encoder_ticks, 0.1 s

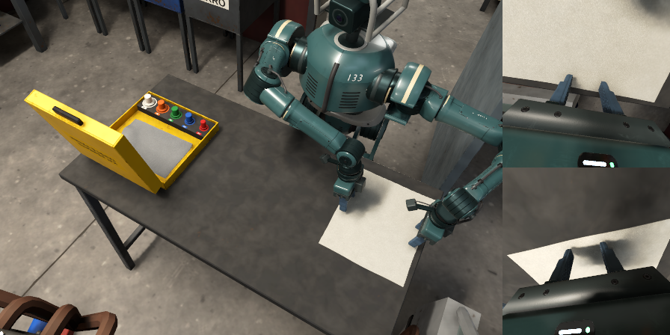R joints 108 -14 -107 80 -68 63 -1, 360 189 26, 1 17 -99, -100 1 0, 50. L joints 75 87 -74 110 99 -89 -68, 365 405 25, -2 -17 -99, -100 2 1, 50. Torso joints 249. Base. Camera 1061 268 1046, -52 -31 -80, -52 86 0
3281,1886,832,2960,1276,2769,2036,50,2902,3042,1211,3301,3178,1038,1273,50,249,0,0,2048

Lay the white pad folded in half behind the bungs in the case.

3267,1881,818,2959,1264,2755,2039,43,2886,3046,1201,3302,3171,1068,1265,43,250,0,0,2048
